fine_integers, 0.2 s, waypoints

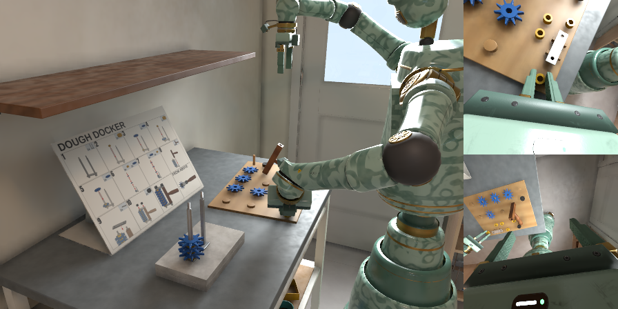R 495 -120 361, 0 0 -100, 0 -100 0, 110. L 372 296 24, 16 -62 -77, -97 -25 0, 19. Base. Camera 179 1216 552, 34 -87 -36, -93 -36 -1
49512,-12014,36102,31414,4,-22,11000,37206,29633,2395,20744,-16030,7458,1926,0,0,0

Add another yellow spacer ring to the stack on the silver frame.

49521,-12016,36106,31415,4,-13,11000,37565,30312,4046,21086,-15691,7580,938,-5,-1,0
